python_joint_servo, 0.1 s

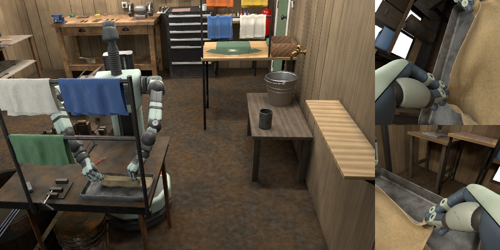R joints 111 19 29 87 -8 10 -3, 636 -53 785, 8 64 -77, 100 -4 7, 0, tips 14 39 105, 19 44 106, 5 41 107, -11 38 102. L joints 111 6 11 57 -18 -28 -39, 674 113 791, 1 0 -100, -69 73 -1, 0, tips 14 -41 104, 18 -46 107, 5 -36 104, -10 -38 102. Torso joints 591. Base. Camera 1912 309 1724, -88 4 -47, 7 100 -4
right.servo_j([1.946, 0.339, 0.510, 1.510, -0.147, 0.170, -0.044])
right.gripper.move(0.000)
right.move_thumb(0.014, 0.039, 0.105)
right.move_index(0.019, 0.044, 0.106)
right.move_middle(0.005, 0.041, 0.107)
right.move_ring(-0.011, 0.038, 0.102)
left.servo_j([1.943, 0.104, 0.190, 0.990, -0.311, -0.493, -0.679])
left.gripper.move(0.000)
left.move_thumb(0.014, -0.041, 0.104)
left.move_index(0.018, -0.046, 0.107)
left.move_middle(0.005, -0.036, 0.104)
left.move_ring(-0.010, -0.038, 0.102)
torso.move(0.591)
base.move(0.000, 0.000, 0.000)

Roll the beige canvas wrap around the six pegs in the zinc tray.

right.servo_j([1.928, 0.325, 0.519, 1.469, -0.114, 0.122, 0.003])
right.move_thumb(0.017, 0.069, 0.089)
right.move_index(0.015, 0.023, 0.096)
right.move_middle(0.004, 0.031, 0.101)
left.servo_j([1.892, 0.085, 0.192, 0.907, -0.297, -0.548, -0.672])
left.move_thumb(0.017, -0.066, 0.090)
left.move_index(0.016, -0.025, 0.097)
left.move_middle(0.004, -0.030, 0.100)
